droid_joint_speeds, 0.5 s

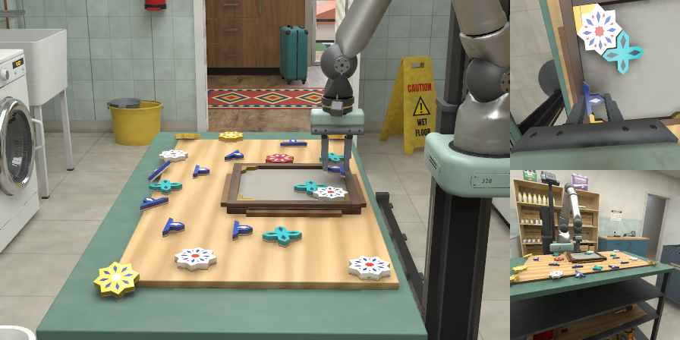R joints 67 19 -11 134 8 27 -84, 119 -345 63, 0 0 -100, -2 -100 0, 34. Torso joints 510. Camera 1588 -478 529, -95 -3 -31, -3 100 -1

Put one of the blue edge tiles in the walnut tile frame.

[0.01, 0.02, 0.01, 0.00, 0.01, -0.03, -0.01, 1.00, 0.000]
